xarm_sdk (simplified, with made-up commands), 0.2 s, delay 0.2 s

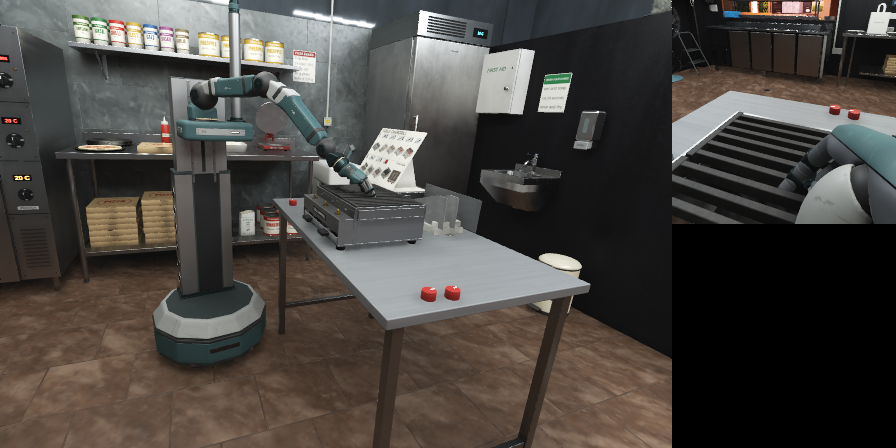R 724 444 935, 9 62 -78, 99 -15 0, 27, tips 13 18 124, 14 75 125, 6 45 63. Base. Camera 1785 -352 1205, -82 50 -29, 51 86 6
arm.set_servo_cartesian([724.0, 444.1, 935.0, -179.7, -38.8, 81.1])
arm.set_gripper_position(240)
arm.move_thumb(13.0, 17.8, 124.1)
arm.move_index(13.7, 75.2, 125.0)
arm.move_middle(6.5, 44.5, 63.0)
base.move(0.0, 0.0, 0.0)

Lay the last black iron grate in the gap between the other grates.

arm.set_servo_cartesian([723.5, 443.4, 934.2, -179.8, -38.8, 81.1])
arm.set_gripper_position(270)
arm.move_thumb(13.3, 16.1, 124.2)
arm.move_index(14.0, 77.0, 125.1)
arm.move_middle(6.5, 44.5, 62.9)
